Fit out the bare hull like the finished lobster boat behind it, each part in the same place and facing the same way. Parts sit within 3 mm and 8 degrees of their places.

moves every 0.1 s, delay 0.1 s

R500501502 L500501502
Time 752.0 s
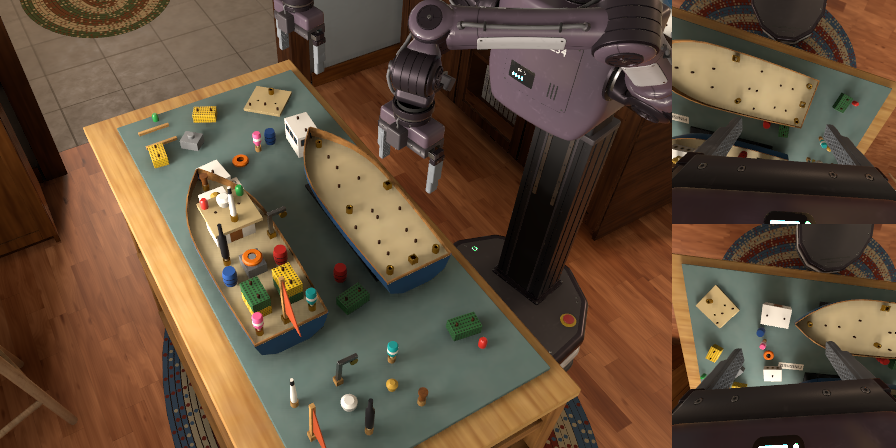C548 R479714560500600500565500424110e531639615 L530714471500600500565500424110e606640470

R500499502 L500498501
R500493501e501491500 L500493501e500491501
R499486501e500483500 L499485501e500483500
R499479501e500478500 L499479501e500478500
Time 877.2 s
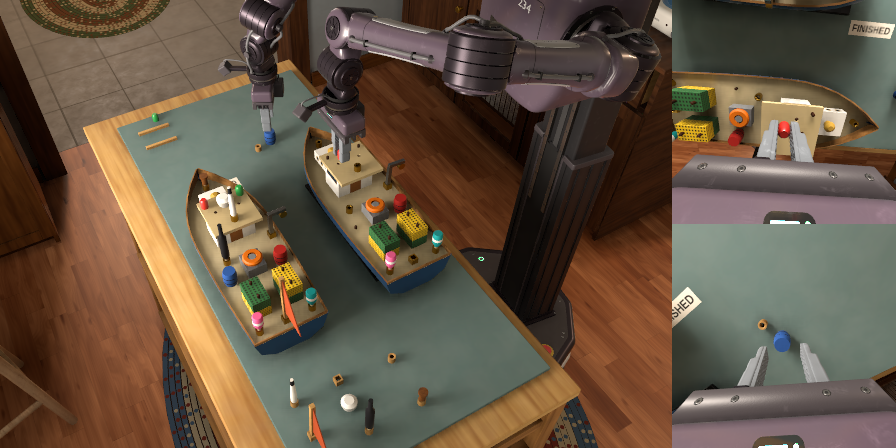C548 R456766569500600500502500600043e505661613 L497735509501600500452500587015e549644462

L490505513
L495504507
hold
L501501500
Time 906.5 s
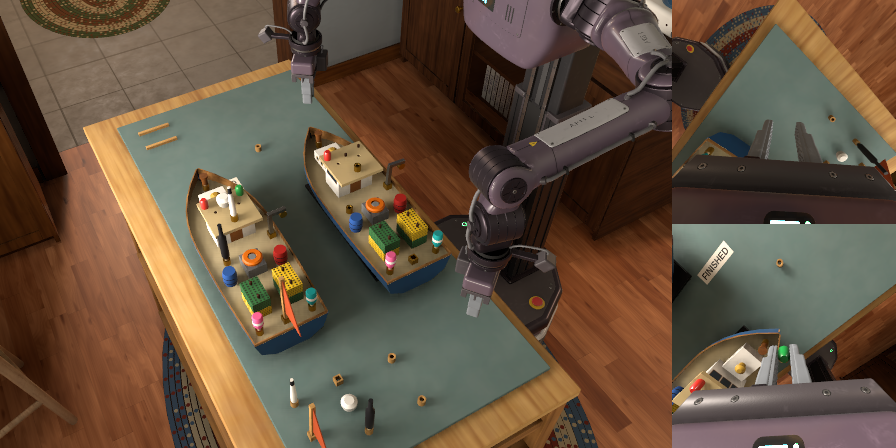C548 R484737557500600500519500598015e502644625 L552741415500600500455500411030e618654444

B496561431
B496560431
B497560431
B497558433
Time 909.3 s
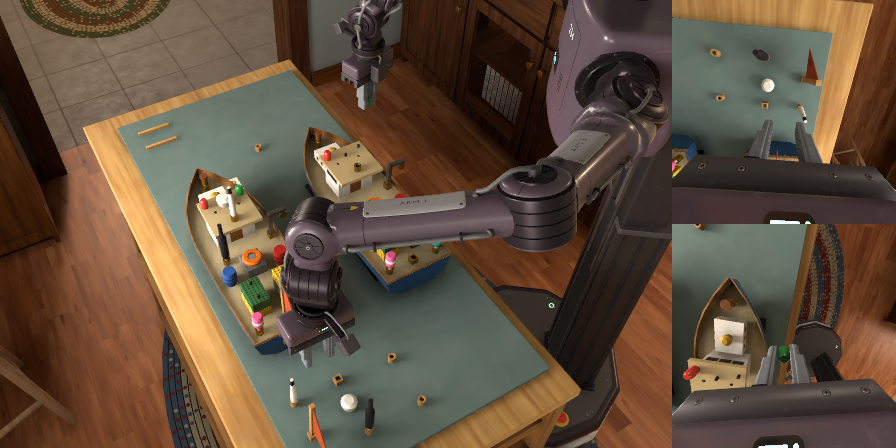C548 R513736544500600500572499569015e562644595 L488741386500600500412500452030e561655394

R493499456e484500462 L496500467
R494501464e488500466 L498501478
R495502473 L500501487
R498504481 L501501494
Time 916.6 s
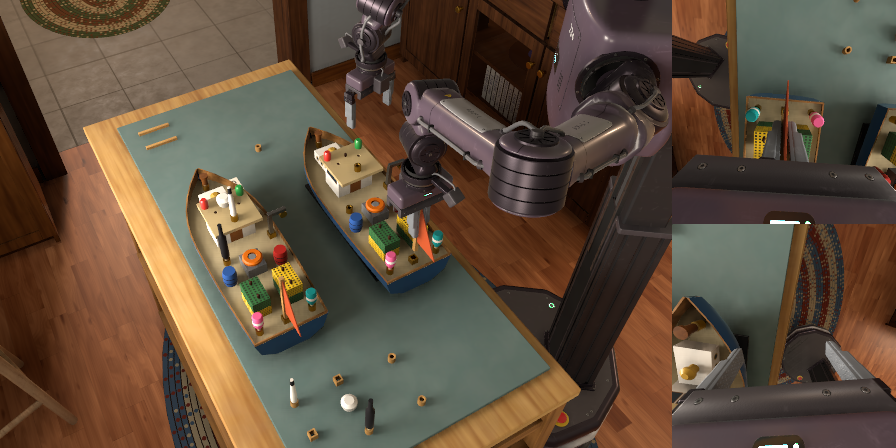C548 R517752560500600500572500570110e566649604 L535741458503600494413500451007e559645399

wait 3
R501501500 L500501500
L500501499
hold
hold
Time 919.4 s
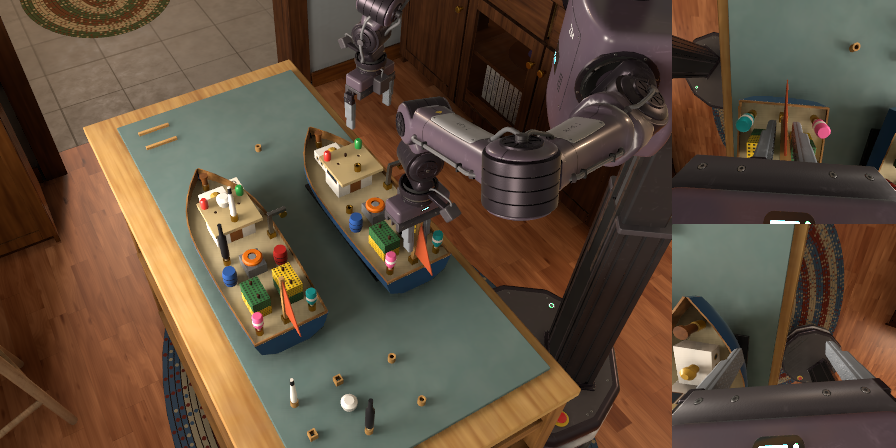C548 R517752559500600500572500570110e566649604 L535749457503600494413500451027e557648400

L501486500
L502475500501500500500
L501466501501500501500
L500458500e512483496
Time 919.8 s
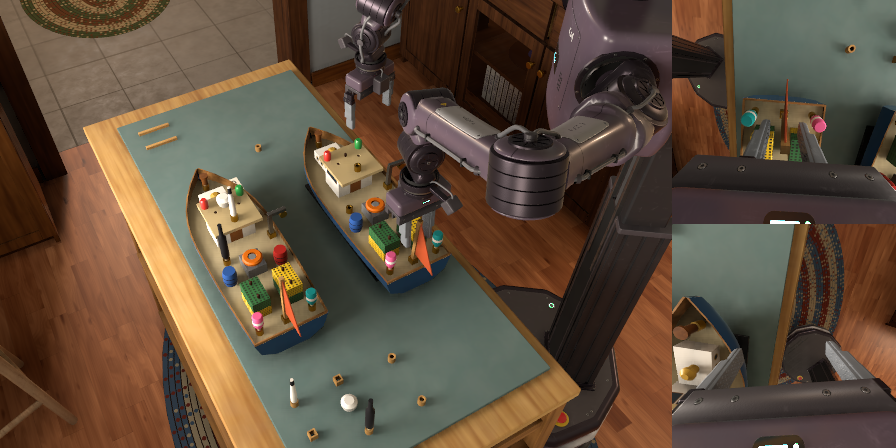C548 R516752559500600500572500570110e566649604 L535741458503600495413500451036e561645397

L499455499e513477499
L495466497500500500500e511479501
L490481493e507488499
L479495484501500500500e503498499
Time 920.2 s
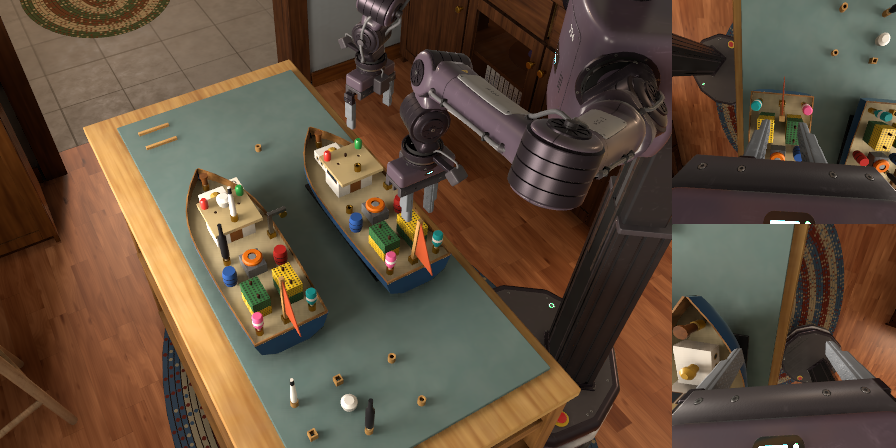C548 R517752559500600500572500570110e566649604 L533724456502600496412500452036e566638396

L469504474
L465510467
L466513463
L469515461500500501500
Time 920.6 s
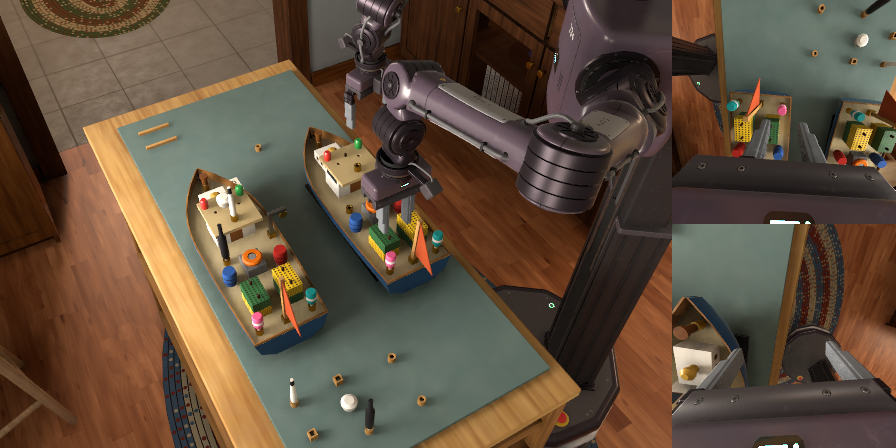C548 R516752559500600500572500570110e566649604 L519726445503600497413501452036e567641394

L472515459
L477515456500500501500
L481515453
L487516451500500501500
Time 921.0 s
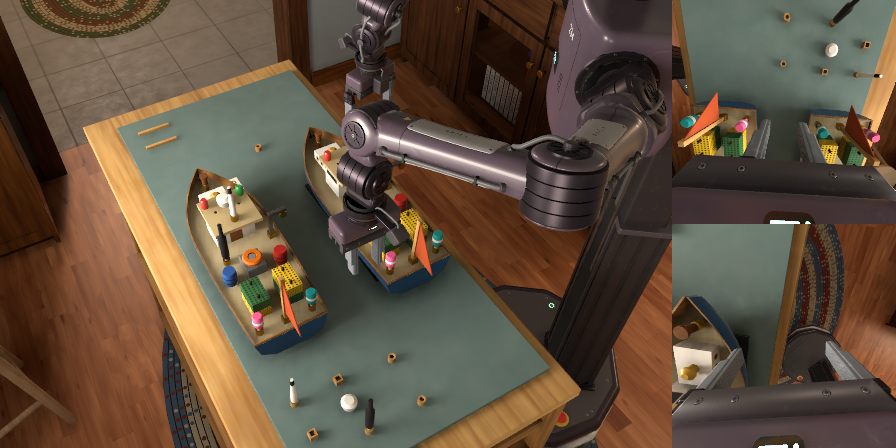C548 R517752559500600500572500570110e566649604 L507732426502600498413501452036e568646391

L492515451
L498515450500500501500
L503514450
L508514450e513518489
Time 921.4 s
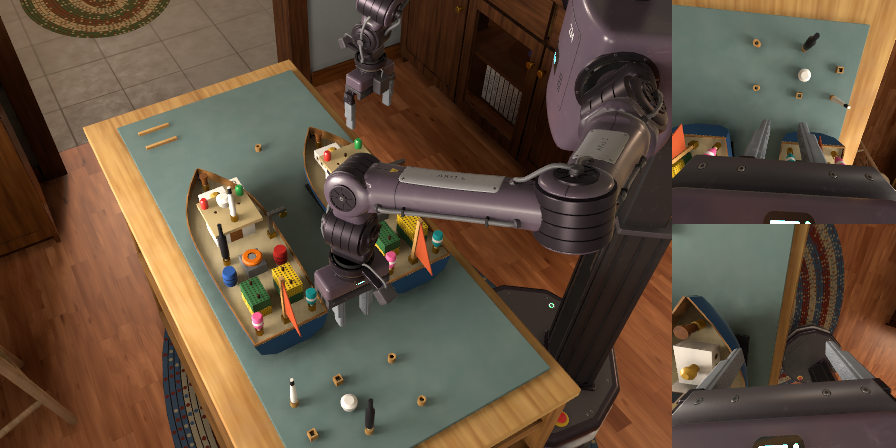C548 R516752559500600500572500570110e566649604 L504739403501600498412500452036e573652386

L511513452500500501500e514520489
L513512458
L512509467
L510505478500500500500
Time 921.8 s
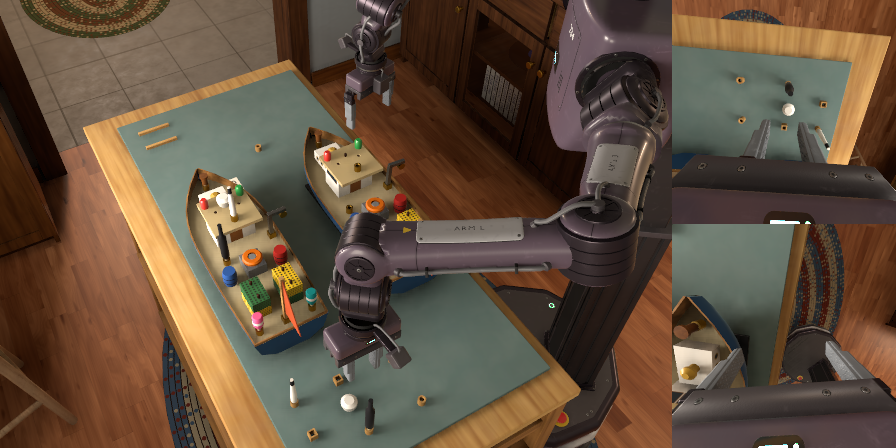C548 R517752559500600500572500570110e566649604 L508744383501600499412500452036e580659382

L507503487
L504502494500499501500
L502501498
L502500500
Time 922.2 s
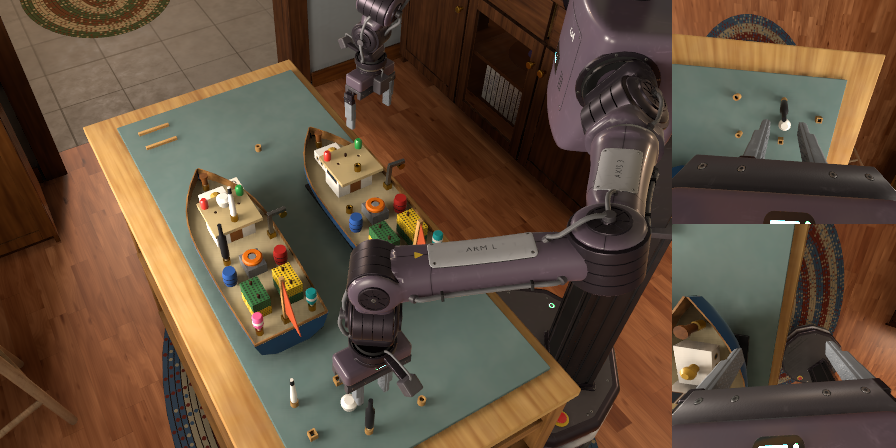C548 R516752559500600500572500570110e566649604 L511746378500600500413500451036e582660381

hold
hold
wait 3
L501499501
hold
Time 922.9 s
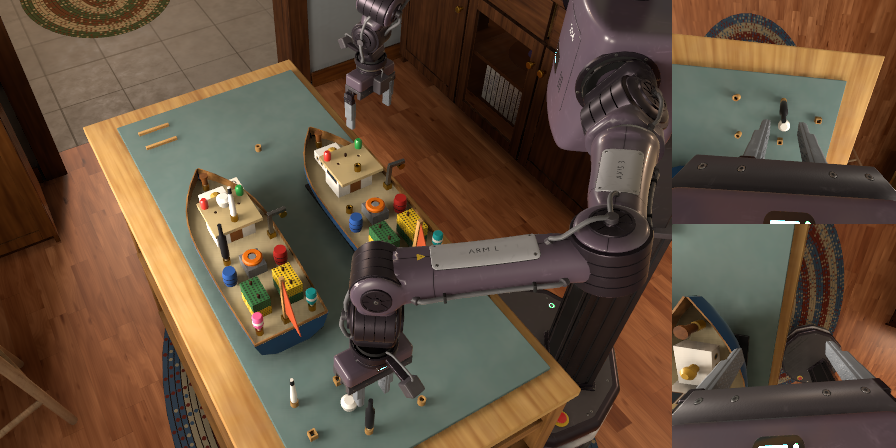C548 R517752559500600500572500570110e566649604 L511746378500600499413500451036e582660381

hold
L502500502
hold
L502501501
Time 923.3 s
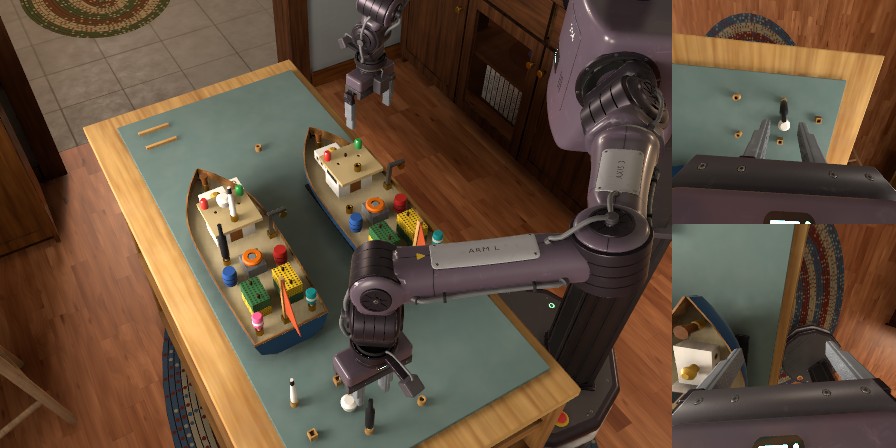C548 R517752559500600500572500570110e566649604 L511746378500600499413500451036e582660381

L502509501501500500500
L502520501e493505502
L501531501e492509502
L501539500e489510503
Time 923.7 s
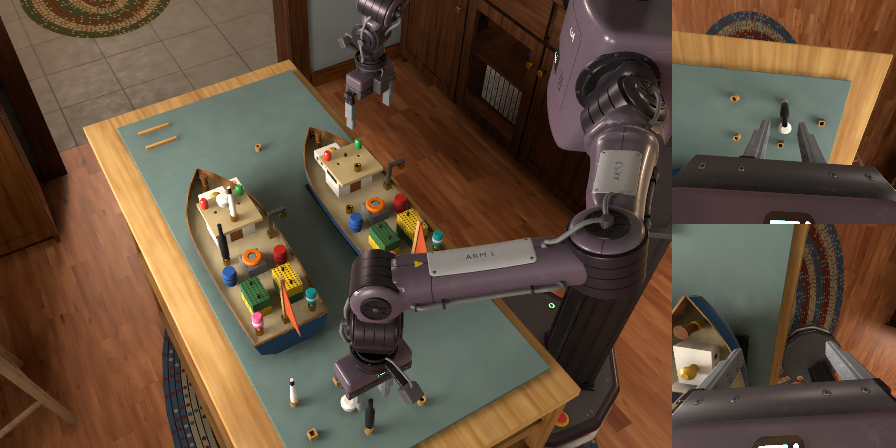C548 R517752559500600500572500570110e566649604 L511754378500600500413501451036e581663381

L501538501e489508503
L502534501e489509503
L502525501
L501515501
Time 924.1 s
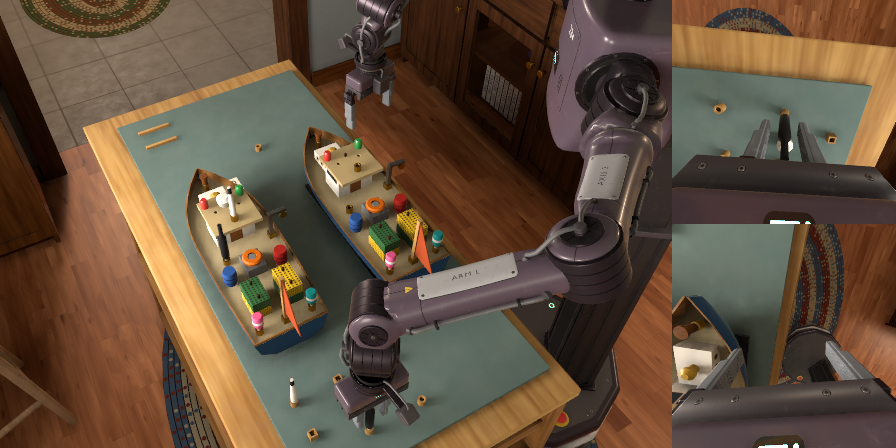C548 R516752559500600500572500570110e566649604 L511769378500600500413501451036e578667383

L501507501
hold
hold
L501500501500500500472
L501500501
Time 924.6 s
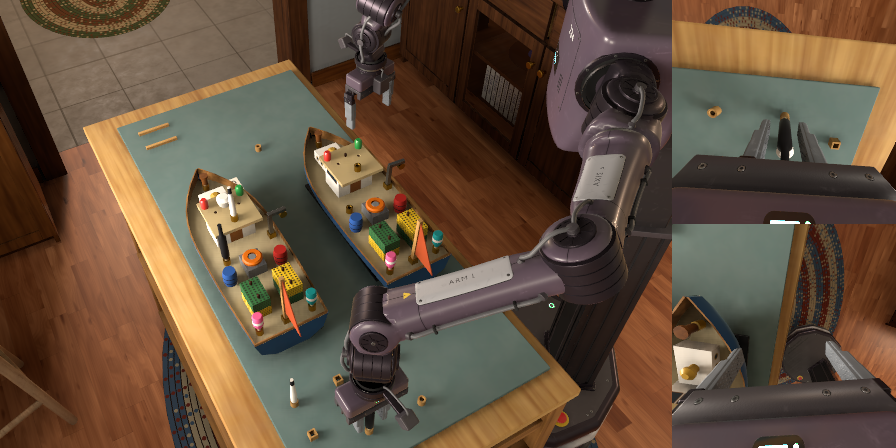C548 R517752559500600500572500570110e566649604 L511770378500600500413500451036e577667383

hold
hold
hold
hold
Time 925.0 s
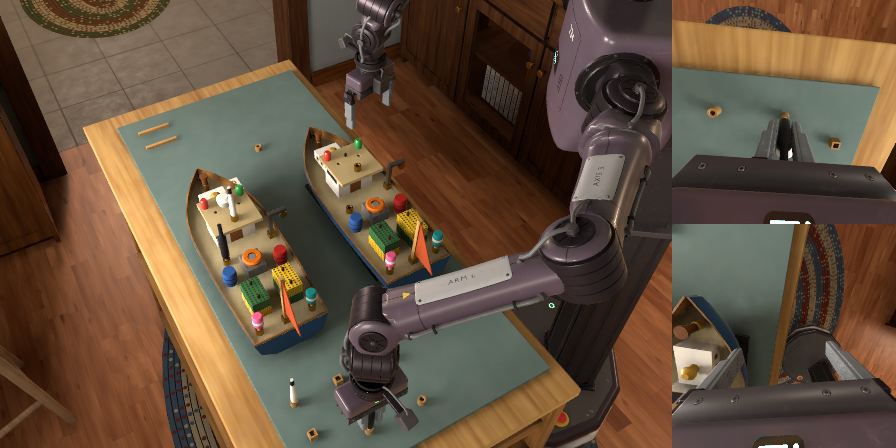C548 R516752559500600500572500570110e566649604 L511770378500600501413500451015e577667383

L502499501
L502493501
L502486501
L502479503
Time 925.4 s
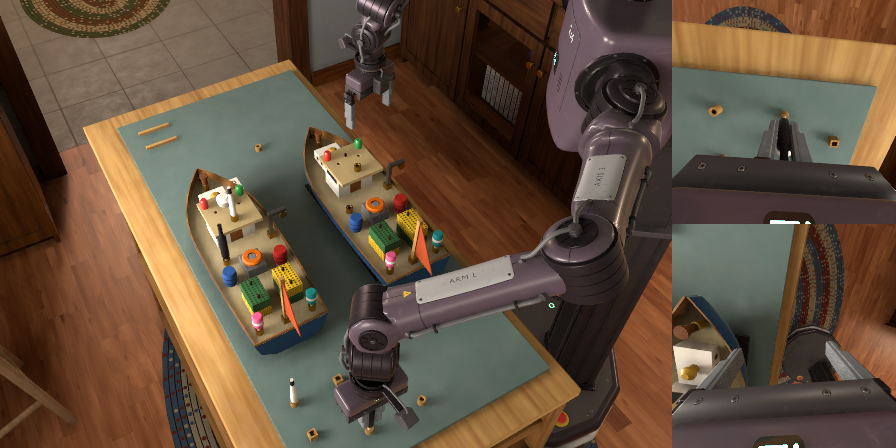C548 R516752559500600500572500570110e566649604 L511767378500600500413500451015e578666382

L501476507
L500477515
L499482525
L498485537
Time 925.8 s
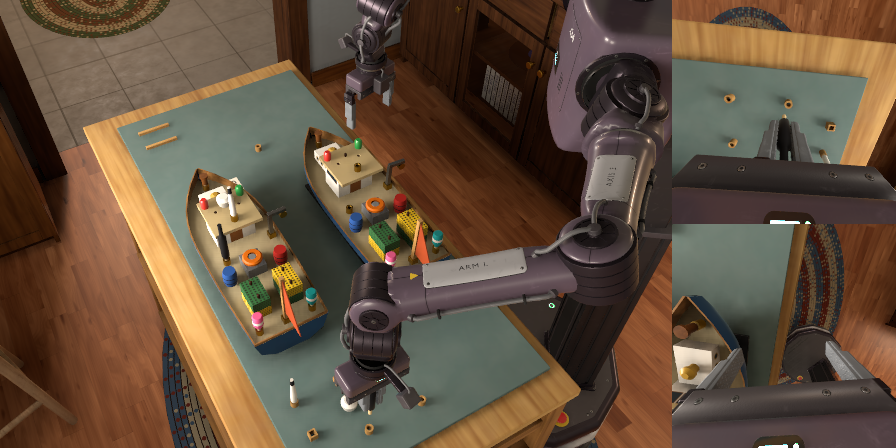C548 R517752559500600500572500570110e566649604 L510758384500600500413500451015e580665381

L498486547
L498486550
L499486551
L499487551500500500500e481491510
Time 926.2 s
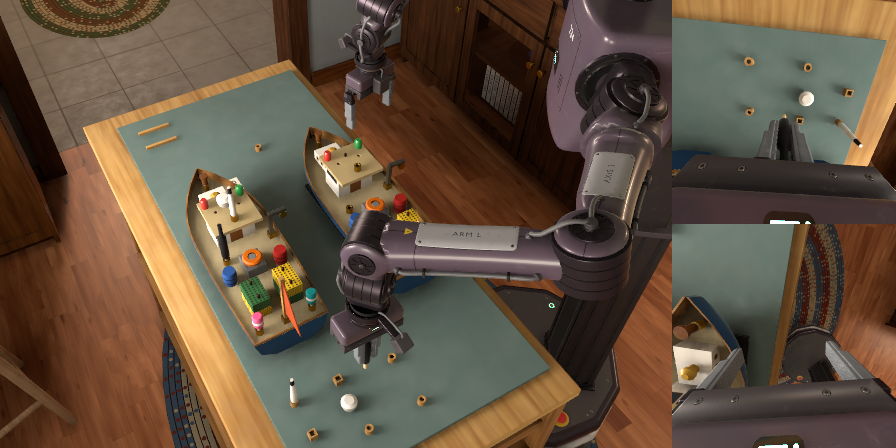C548 R517752559500600500572500570110e566649604 L509752405500600500413500451015e577664383

L498487550
L498487550
L499487551e475486517
L499486550e474482520
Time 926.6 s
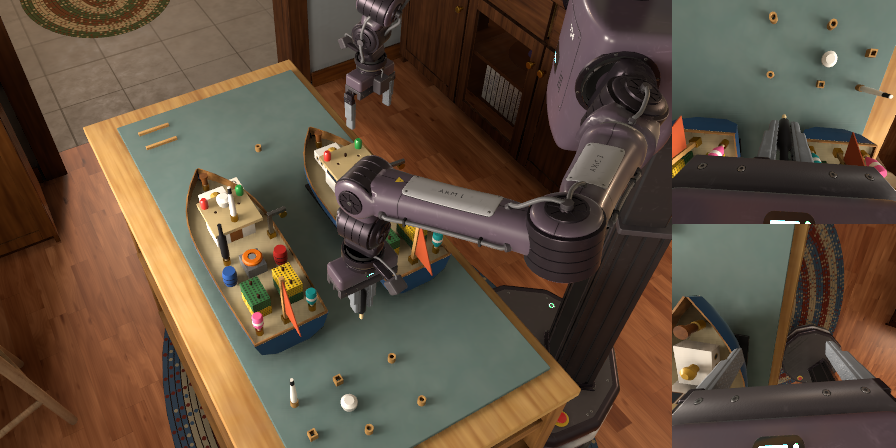C548 R516752559500600500572500570110e566649604 L508746427500600500413500451015e568659388

L498486550e474479523
L499487550e473480527
L498486550e474480529
L498487550e475482531
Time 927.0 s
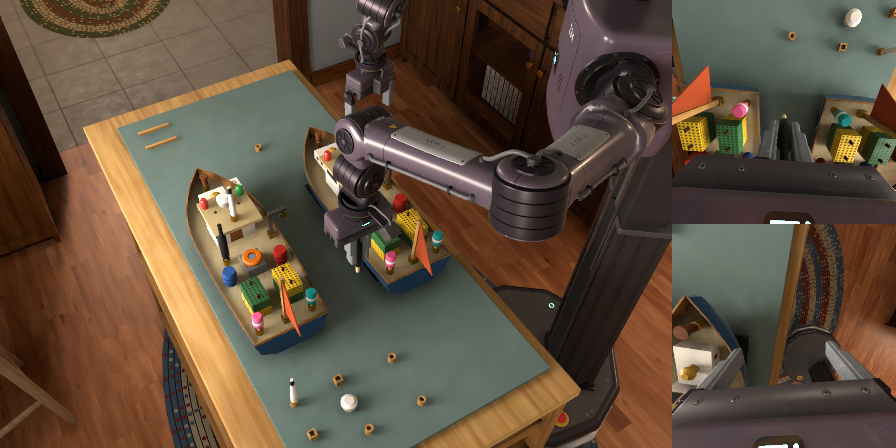C548 R517752559500600500572500570110e566649604 L506739449500600500413500451015e557650399

L499487550e477484532
L499487550e478481538
L498487550e480482539
L498486550e482488539
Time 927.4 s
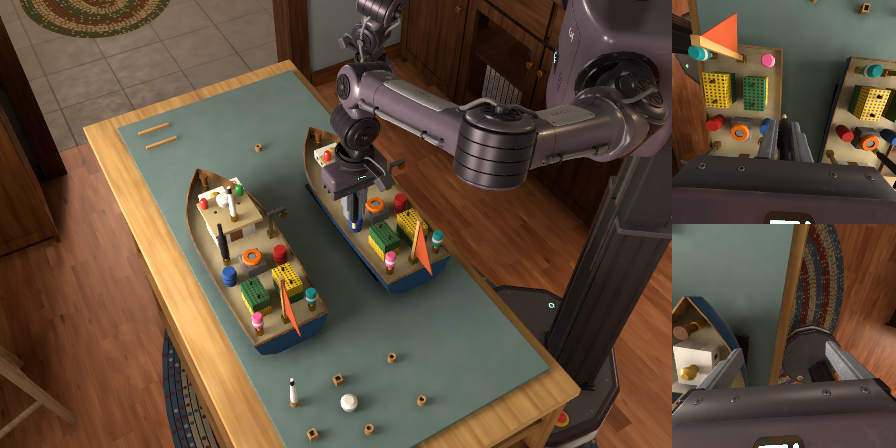C548 R517752559500600500572500570110e566649604 L505734471500600500413500451015e548642414

L499488549e485487541
L499492541e489487538
L499497532e491493531
L500506521
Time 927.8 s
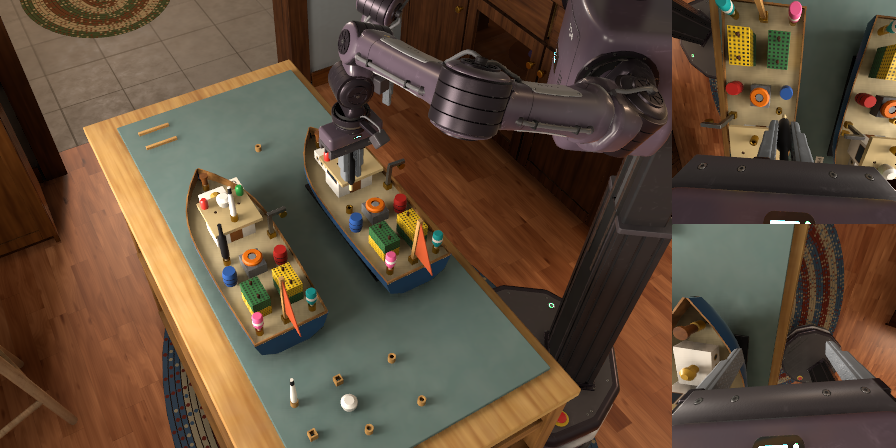C548 R517752560500600500572500570110e566649604 L504730489500600500413500451015e543638429

L500516510
L500525503
L501529500
L502525499
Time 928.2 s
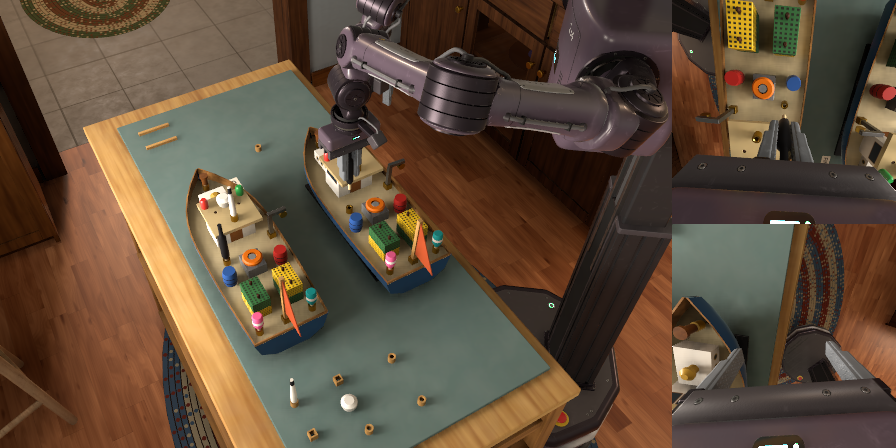C548 R517752559500600500572500570110e566649604 L504739492500600500413500451015e540643433

L502517500
L501509500
L501504499
hold
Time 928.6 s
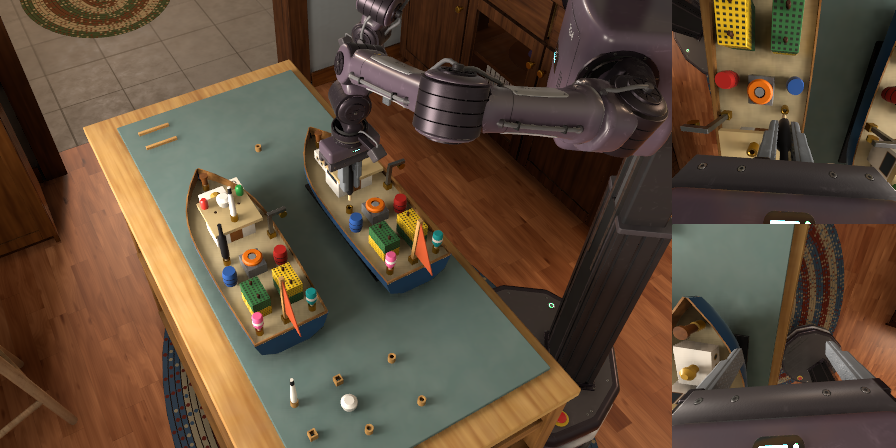C548 R517752559500600500572500570110e566649604 L504744492500600500413500451015e539646433

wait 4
L501501499
hold
hold
hold
L502506499
L503511499
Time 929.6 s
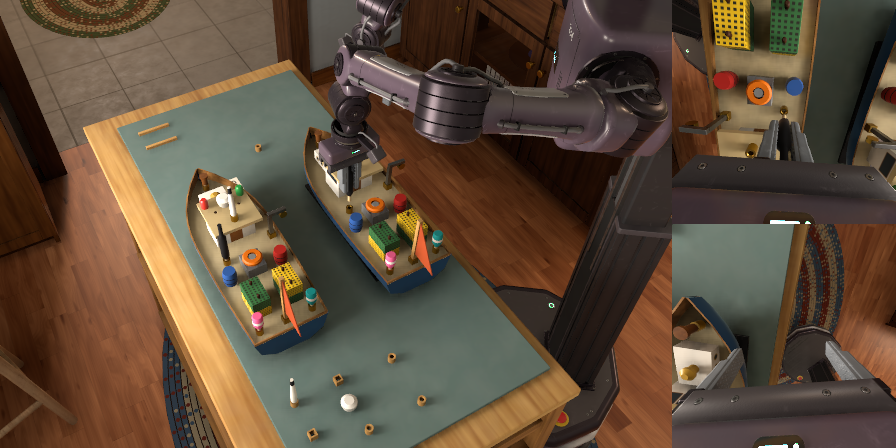C548 R517752559500600500572500570110e566649604 L504744492500600500413500451015e539646433

L502511499
L501508499
L501506500
L501507500
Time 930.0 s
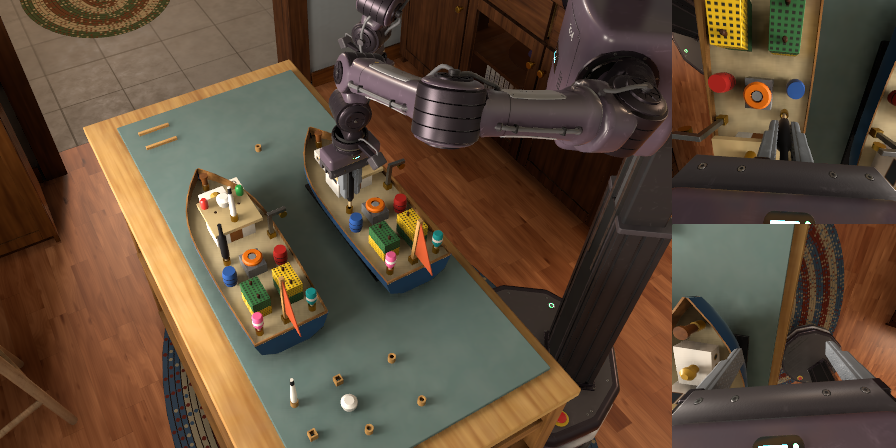C548 R517752559500600500572500570110e566649604 L504748492500600500413500451015e538648433

L501510500
L502512500
L502509499
hold
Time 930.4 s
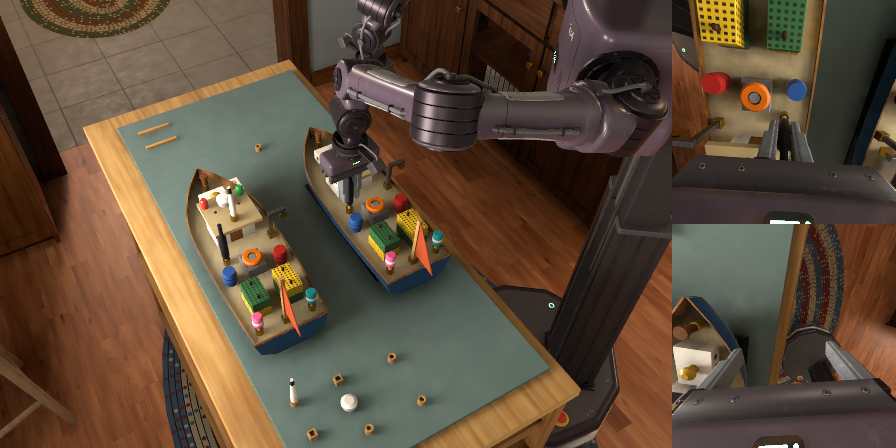C548 R517752559500600500572500570110e566649604 L504752492500600500413500451015e537650433

hold
L502501499500500500510
hold
hold
hold
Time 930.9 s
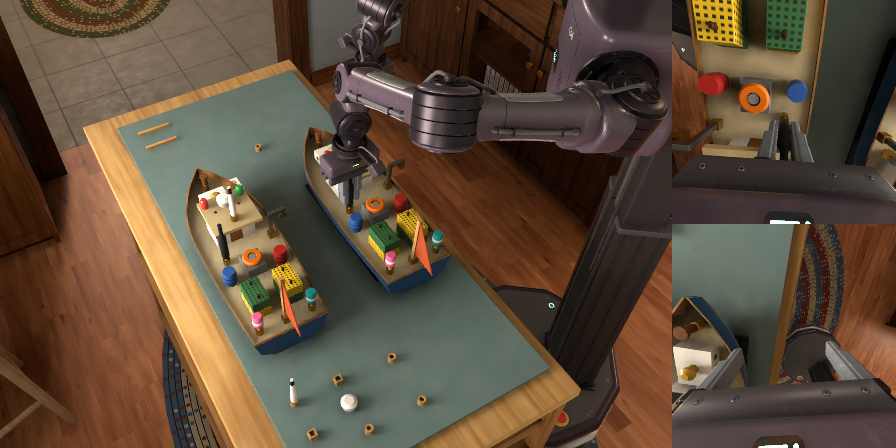C548 R517752559500600500572500570110e566649604 L504753492500600500413500451023e537650433

hold
hold
L501499500
L501493500
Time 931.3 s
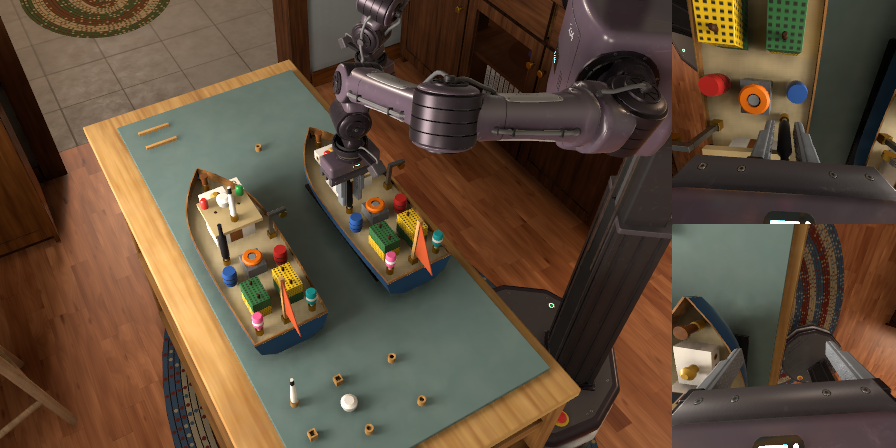C548 R517752559500600500572500570110e566649604 L504753492500600500413500451025e538650433

L501485500500500500519
L501474500
L501466499
L501458499500501500500
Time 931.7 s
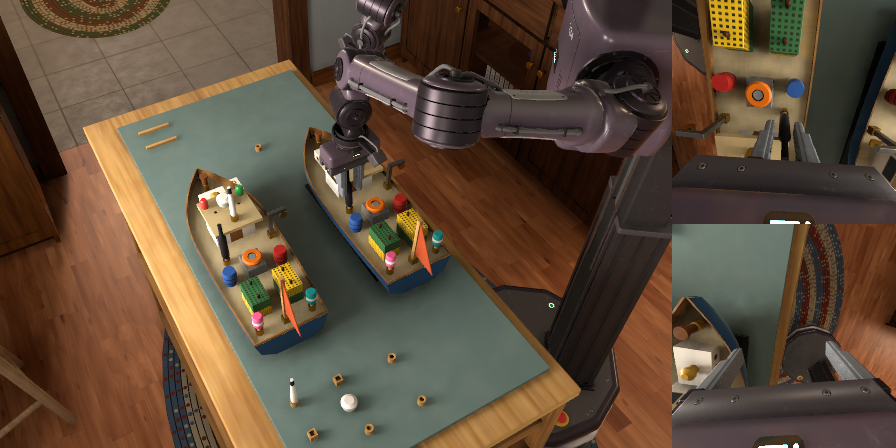C548 R517752559500600500572500570110e566649604 L504742492500600500413500451025e539645431

L501456497
L501468493500502500500e508482496
L501485487500504500500
L501499474500507500500
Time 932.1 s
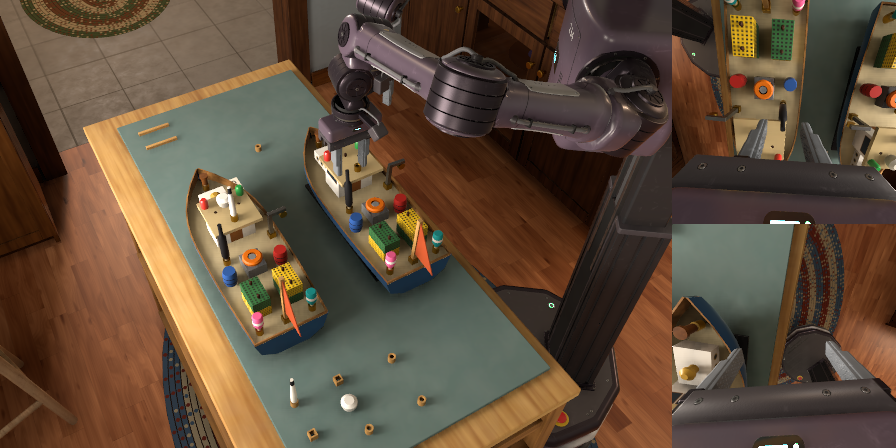C548 R517752560500600500572500570110e566649604 L504728489500600500411500454044e543638428

L500509461500511500500
L500516453500514500500
L500519450500515500500e513505472
L500520449499515500500
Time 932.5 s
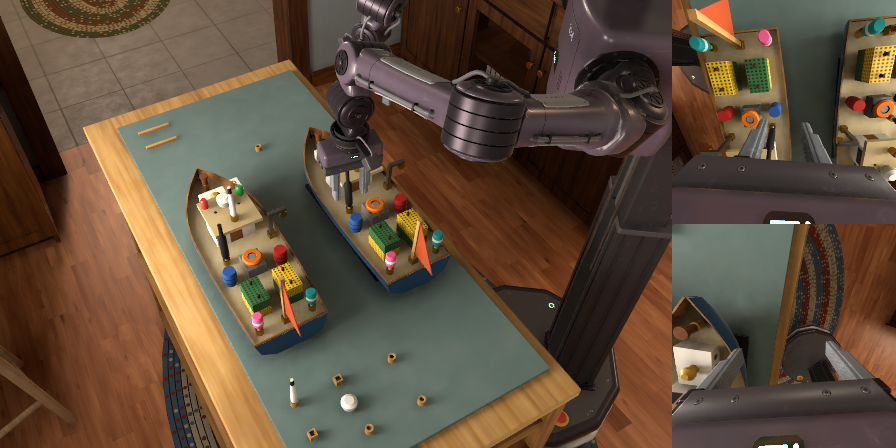C548 R516752559500600500572500570110e566649604 L504734469500600501404500473044e548640414

L500520449499515500500
L501521450500515500500
L500521449500515501500e515517474
L500521449500515501500e516522474
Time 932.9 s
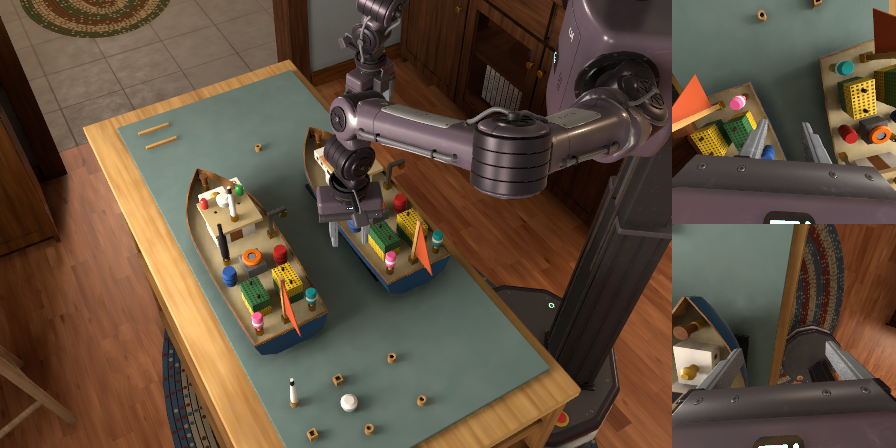C548 R517752559500600500572500570110e566649604 L503742447500600500400500495044e556646402

L501521449500515500500e515521478
L500520450499515500500e514519482
L500520450499515501500e513518485
L500520451500515501500e513516487
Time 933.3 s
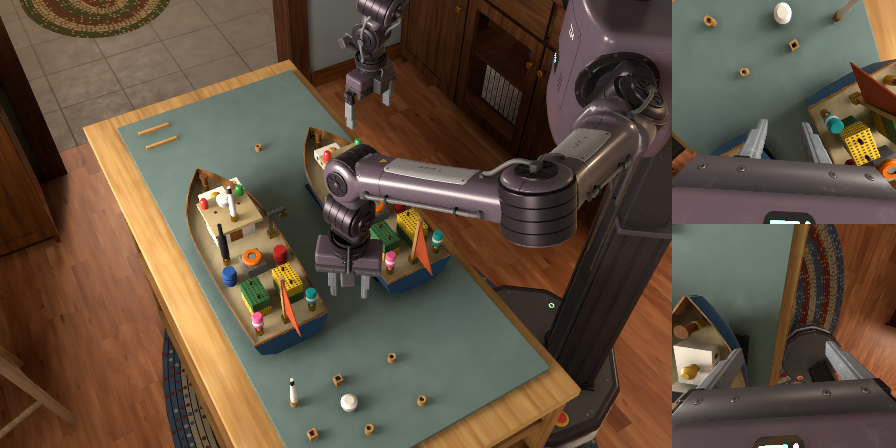C548 R517752559500600500572500570110e566649604 L503751424500600500402500518044e564655392

L500520450500515500500e512514489
L500520450499515500500e507515493
L500519451499515500500e505513495
L500517458500513501500e504512496
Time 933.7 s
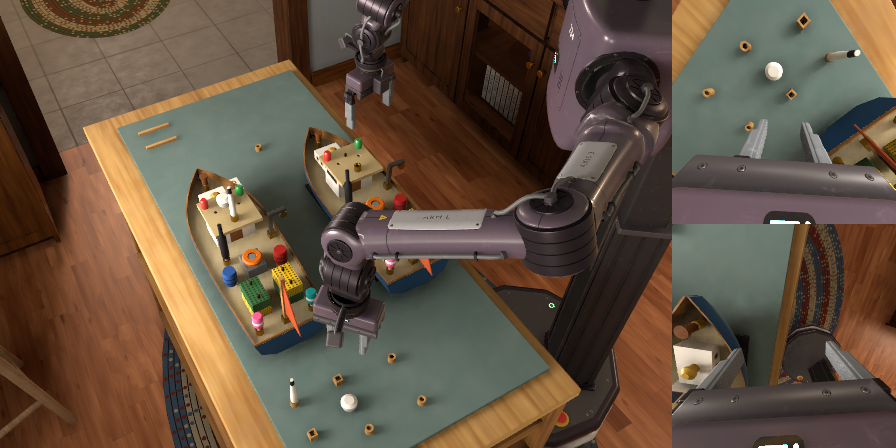C548 R516752559500600500572500570110e566649604 L502760402501600500408500540044e569661388

Re499503500 L500514467500511501500e502509500
L501509477499508500500
L501505486499505500500
L501503493
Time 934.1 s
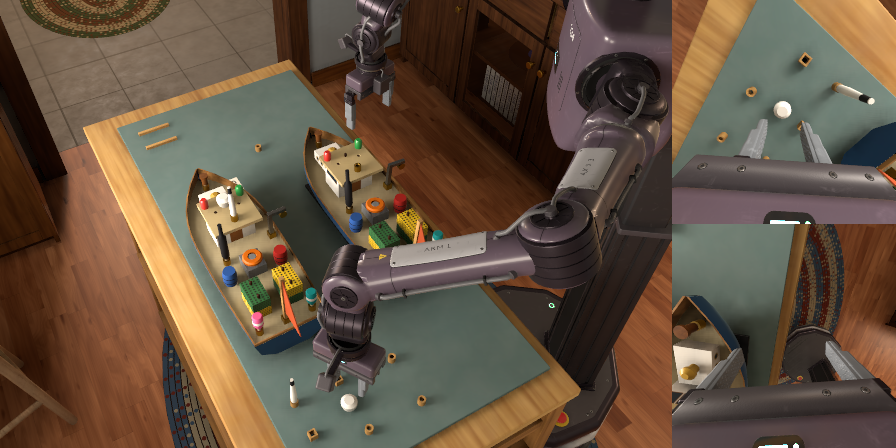C548 R516752559500600500572500570110e566649604 L502765391500600500414500551044e569664387

L501502497
hold
hold
hold
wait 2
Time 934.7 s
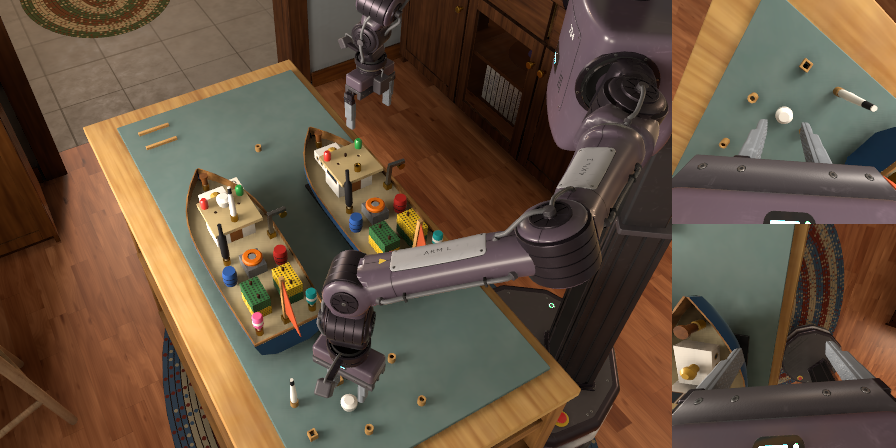C548 R517752559500600500572500570110e566649604 L502765390500600500414500551044e569664387

L501500502
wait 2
L502500501
hold
L502501501
L502508501
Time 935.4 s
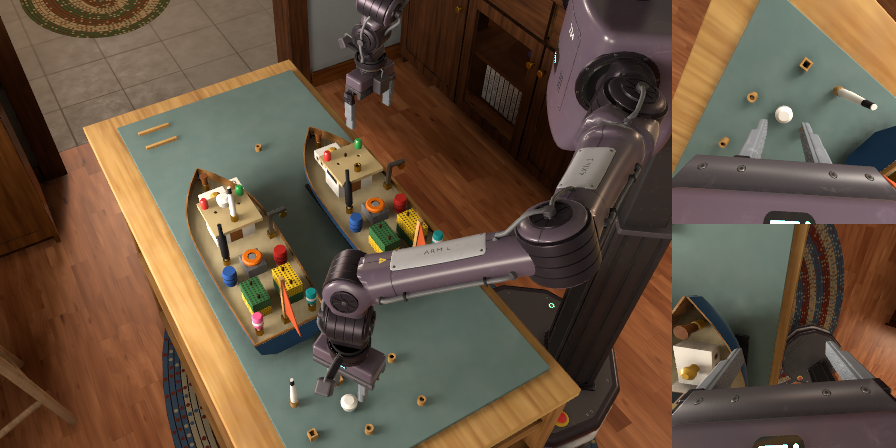C548 R517752559500600500572500570110e566649604 L502765390500600500414500551044e569664387

L502517501500501500500
L502525501
L501528501
L501523501
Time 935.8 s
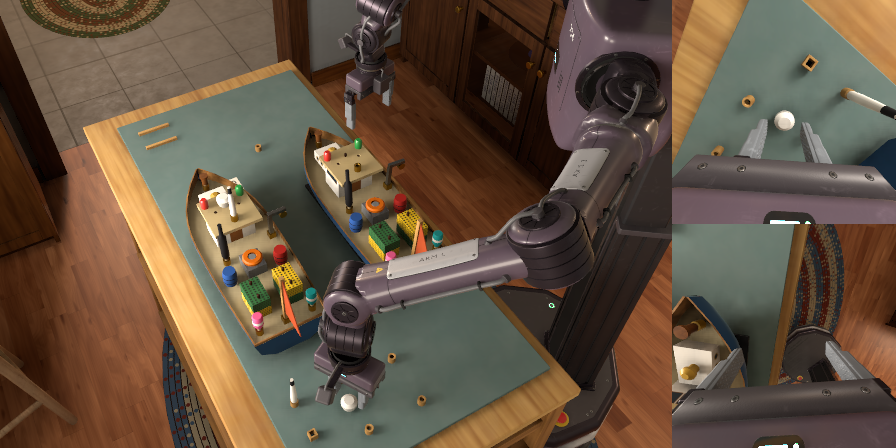C548 R516752559500600500572500570110e566649604 L502775390501600500414501552044e566667389

L502515501e496509504
L502507501
hold
hold
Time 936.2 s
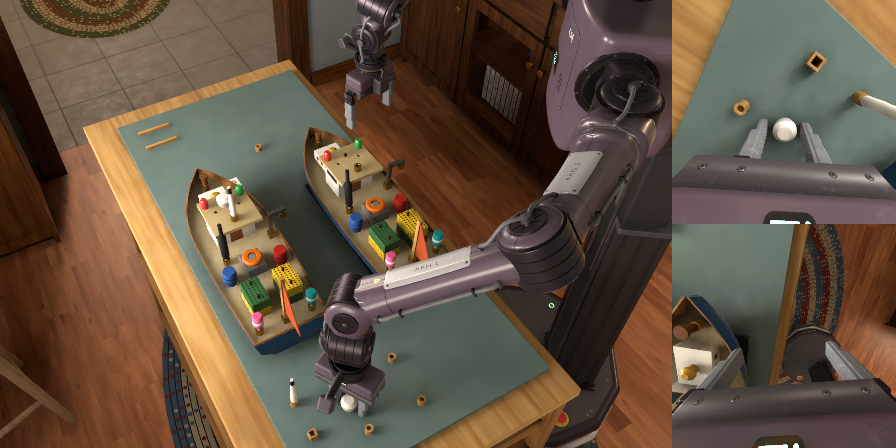C548 R517752559500600500572500570110e566650604 L502779390500600500414500552044e566670389

L501500501500500500477
hold
hold
hold
hold
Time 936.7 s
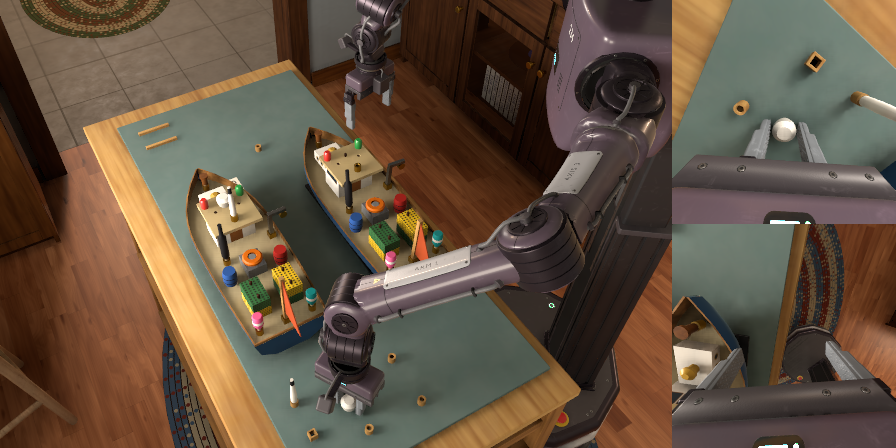C548 R516752559500600500572500570110e566650604 L502779390500600500414500552029e566670390

hold
L501498501
L501493501
L501487502
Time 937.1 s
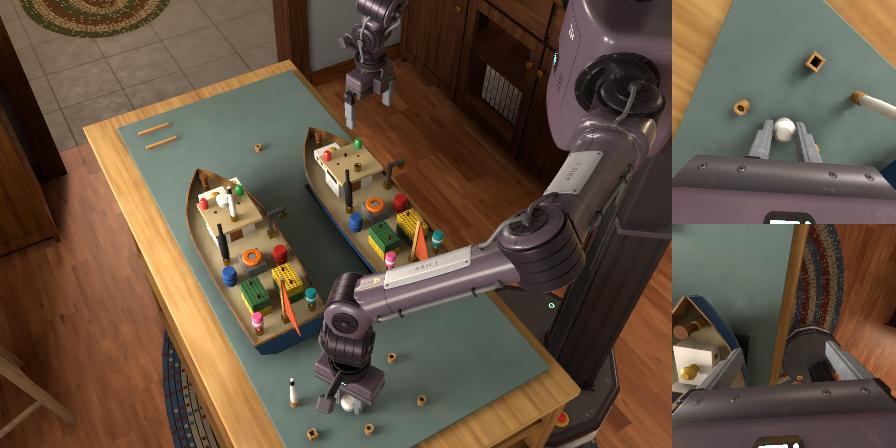C548 R516752559500600500572500570110e566650604 L502778390500600500414500552029e566669389

L501482506
L502479512
L501477525
L501477538
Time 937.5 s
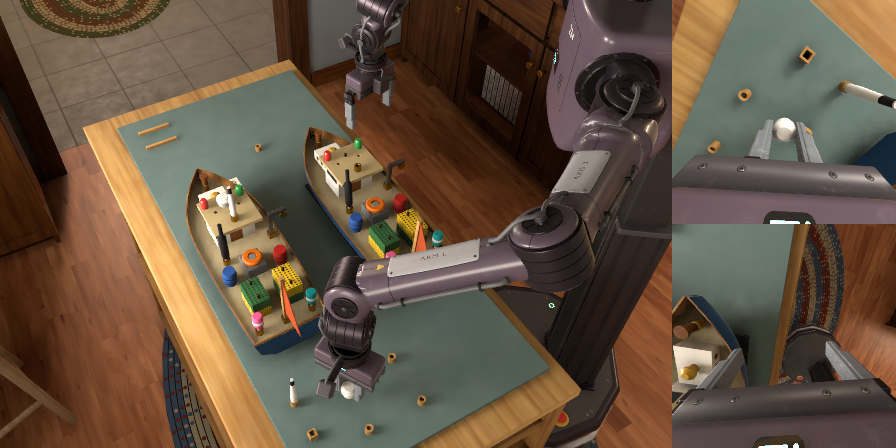C548 R517752559500600500572500570110e566650604 L502769396500600500414500552029e568667388

L502477546
L501476550
L501476551
L501477550e483490513
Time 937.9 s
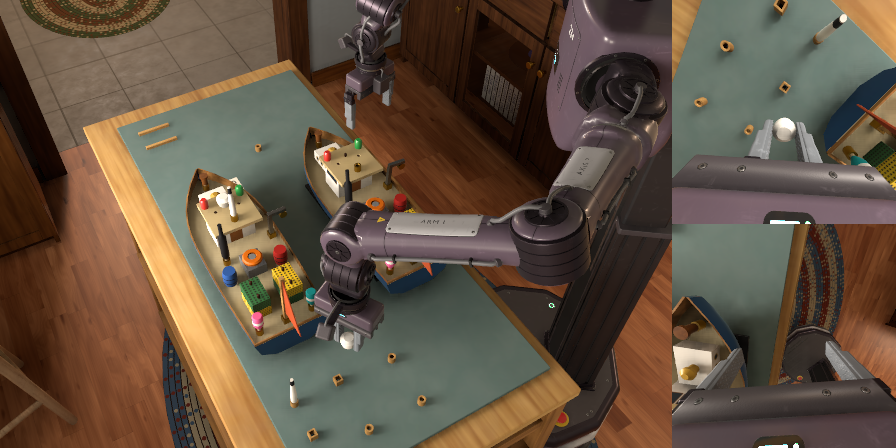C548 R516752559500600500572500570110e566650604 L502759417500600500414500552029e566664389

L502478550
L501477550e481488516
L501477550e479483520
L501477551e478477524
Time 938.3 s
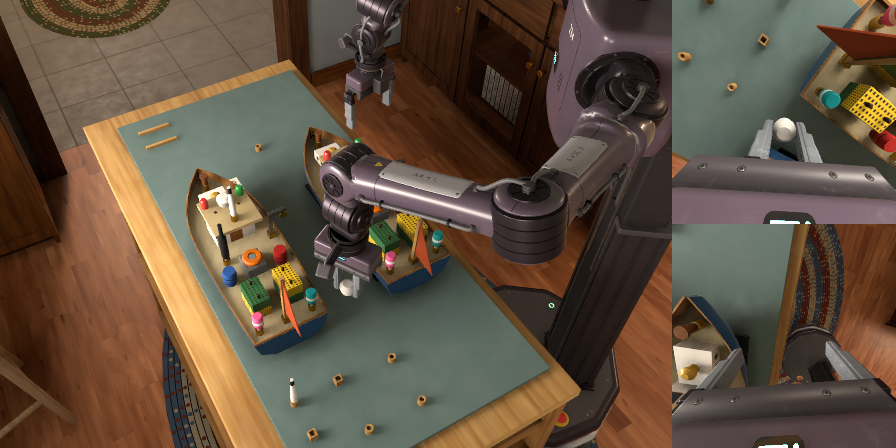C548 R516752559500600500572500570110e566649604 L502748439500600500414500552029e558658396

L502477551e479474527
L502477550e480475530
L501477550e480479533
L501477550e482477536
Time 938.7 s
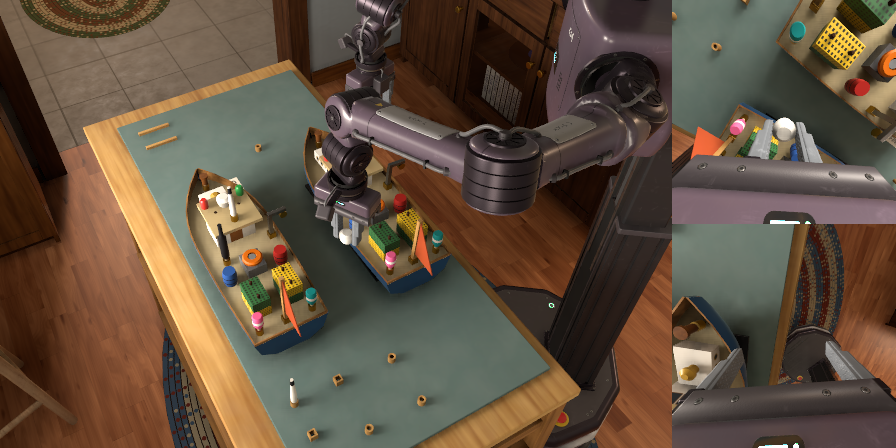C548 R517752559500600500572500570110e566649604 L502738461500600500414500552029e550648408

L502477550e485477537
L502477550e488475540
L501480550e488481541
L501484549e488489541
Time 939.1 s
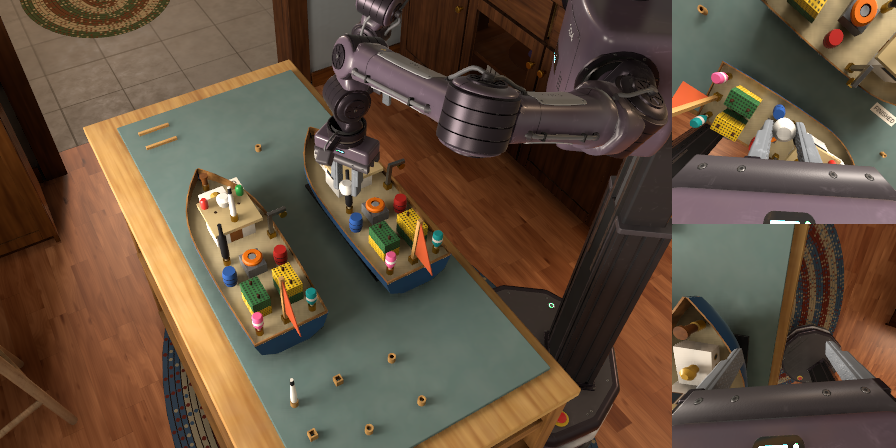C548 R517752559500600500572500570110e566649604 L502728483500600500414500552029e544638425

L501494549e488498542
L501503551e490498546
L501511551e492500550
L501516547e494505546
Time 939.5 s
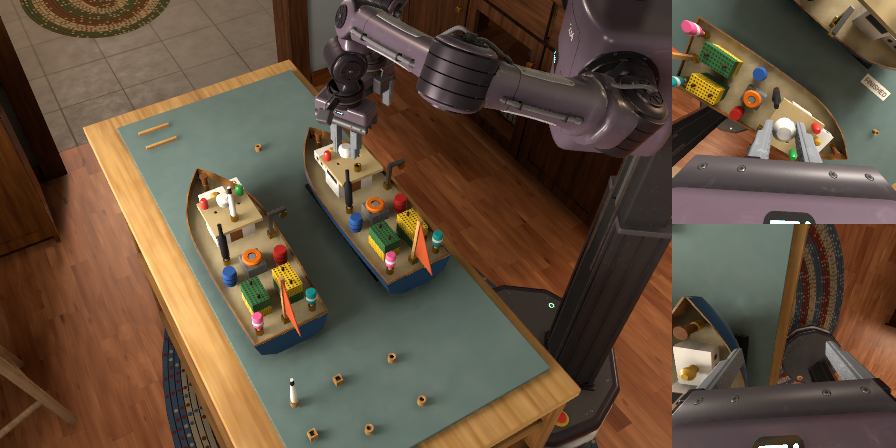C548 R516752559500600500572500570110e566649604 L502728505501600500414501552029e540637444

L502518534
L502516520
L501513509
R501500498 L500510504
